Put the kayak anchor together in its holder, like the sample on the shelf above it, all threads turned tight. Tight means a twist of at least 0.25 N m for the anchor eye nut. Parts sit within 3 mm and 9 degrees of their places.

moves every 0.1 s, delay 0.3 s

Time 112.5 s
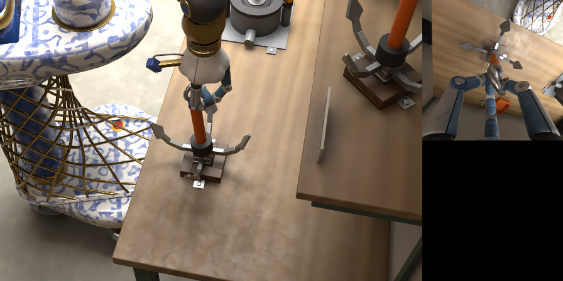C554 R501725437500600499539501592001t500489644i502508642m494499641e453651503

R500500500500508500500t500505497i497493497m505501498
R499500499500508500500t500506497i496493497m506500498
R499499499500508500500
R500499500500508500500t500507497i494492496m507499498
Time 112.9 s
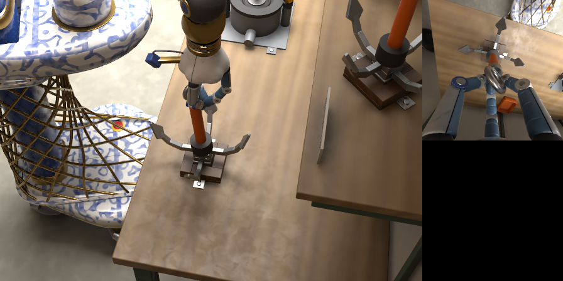C554 R501725437500600499550501587000t500491644i504506643m494500641e455651504

R500500500500508500500t500506497i495493496m506500498
R500500500500508500500
R500500500500508500500t500507497i494493496
R499500500500508500500
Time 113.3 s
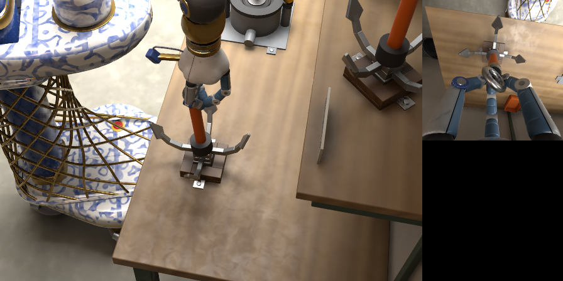C554 R501725437500600499560501580000t500491645i505506643m494500642e455651504

R499499500500508500500i494494496
R500499500500508500500i493494496m507499498
R500500500500508500500m507499497
R500500501500508500500
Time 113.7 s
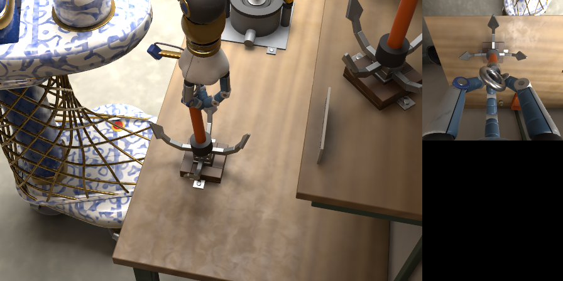C554 R501725437500600499568501573000t500491645i505505644m494501642e455651504

R500500501500508500500t500507496i493494495m508498497
R500500501500508500500t500509496i492493494m509498496
R500500501500508500500t500502502i501499503m499504504
R500500500500507500500m500503504
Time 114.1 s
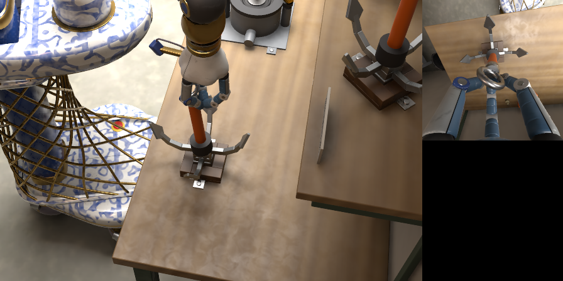C554 R501725437500600499578501563000t500491645i505505644m494501643e456651504

Rt500504501i500498502
Rt500505499i497497500m503499501
Rt500503498i497497498m502499499
Rt500500499i500499499m500501499
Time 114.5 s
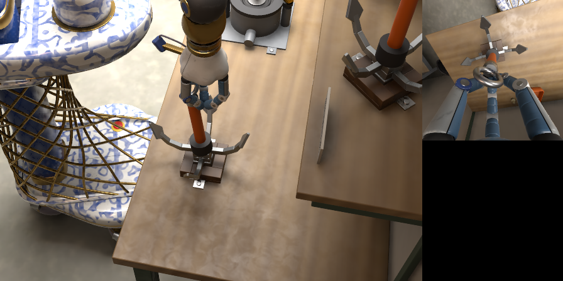C554 R501725437500600499583501556001t500492648i507505647m492504647e456651505

Rt500492499i507503499m493504499
Rt500490499i514507500m487508500
Rt500483500i514508500m487508500
Rt500484500
Rt500486500
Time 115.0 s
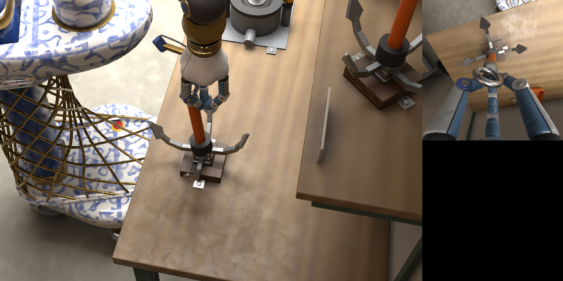C554 R501725437500600499583501556005t500490647i509505647m490505646e456651505

Rt500491499
Rt500499500
Rt500503501
Rt500505501
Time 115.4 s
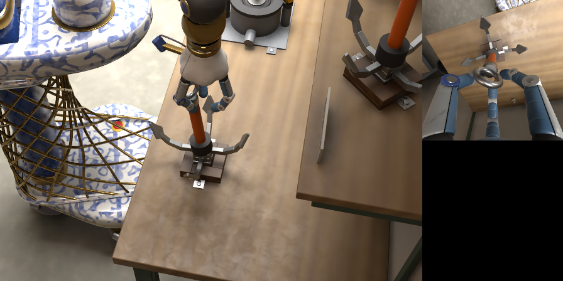C554 R501725437500600499583501556033t500473646i520512647m479512647e456651505

hold
hold
hold
Rt500499500i502501500m499501500
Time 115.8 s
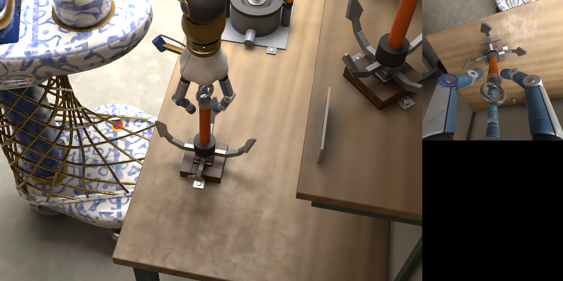C554 R501725437500600499583501556035t500473647i521513647m478513647e456651505

hold
R500500500500497500500
R500500500500482500500m499500500
R500499500500465500500
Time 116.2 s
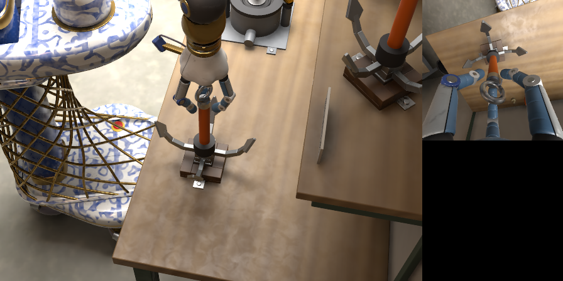C554 R501725437500600499583501556035t500474647i522513647m478513647e456651505

R500499500500457500500
R500500500500456501500
R500500500500456501500
R500500500501456500500t500504500i497498500m503499500
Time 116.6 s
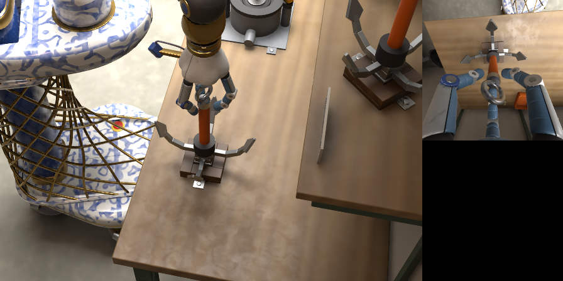C554 R501724437500600499559501581037t500474647i523514647m477513647e455651504

R500499500501456500500t500506500i495497500m505498500
R500500500500459500500
R500500501500474500500t500506500i495497500m504497500
Rt500506500i495497500m504497500
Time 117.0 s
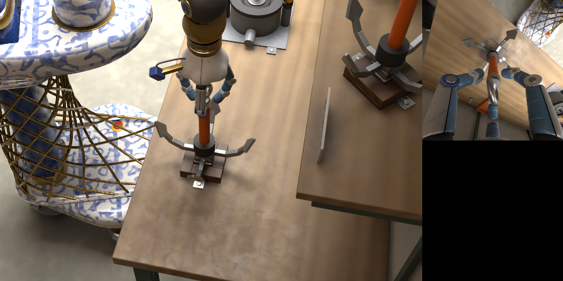C554 R501725437500600499505501600036t500474647i523513647m477513647e453651502

R500500500500499500500t500506500i495497500m504497500
Rt500501499i498499499m502499499
R500500500500500500500t500507497i491494495m508495496
Rt500513493i483490490m516490491
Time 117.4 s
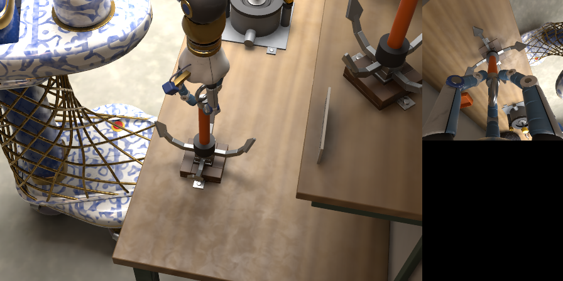C554 R501725437500600499466501594023t500482647i517510648m482510647e451651501

Rt500521489i475485483m524486484
Rt500522487i472484481m527484482
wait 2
Rm526484482
hold
R500499500500502500500
R500499500500505500500
R500499500500507500500
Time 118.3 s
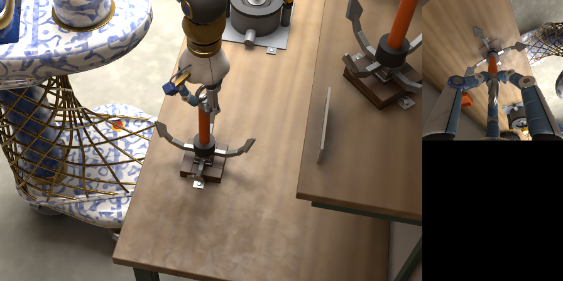C554 R501725437500600499465500594019t500484646i515509646m484510646e452651501

R499499500500508500500
R499499500500509500500
R499499500500509500500i471486480m524482482
R500499501499508500500
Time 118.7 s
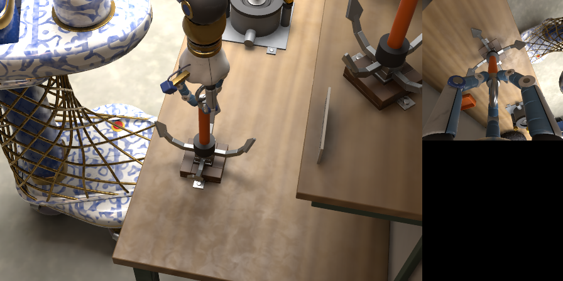C554 R501725437499600499473500596019t500484646i516508646m485511646e452651501

R500499501499508500500i470488480
R500499501500509500500
R500499500500509500500i470489481m522480483
R500499500500507500500
